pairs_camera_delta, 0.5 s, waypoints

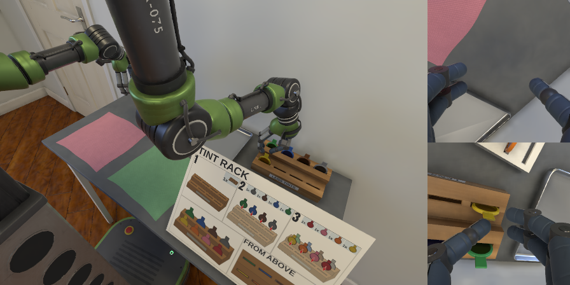R 190 22 750, -27 61 74, -94 -33 -7, 17, tips 0 -18 145, 12 16 146, -12 16 146. L -344 -238 878, 0 57 82, -2 -82 57, 69, tips 0 44 146, 12 -43 147, -12 -43 147. Base. Camera 661, 7 -69 -72

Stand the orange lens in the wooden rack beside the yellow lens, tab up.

R: position x=-29 y=+22 z=-30 rotation rx=-3.0 ry=+24.6 rz=+26.4 grip=+1 thumb thumb_x=+0 thumb_y=+0 thumb_z=+0 index index_x=+0 index_y=+0 index_z=+0 middle middle_x=+0 middle_y=+0 middle_z=+0 | L: position x=+0 y=+0 z=+0 grip=+1 thumb thumb_x=+0 thumb_y=+0 thumb_z=+0 index index_x=+0 index_y=+0 index_z=+0 middle middle_x=+0 middle_y=+0 middle_z=+0 | base forward=+0 left=+0 turn_left=+0.0
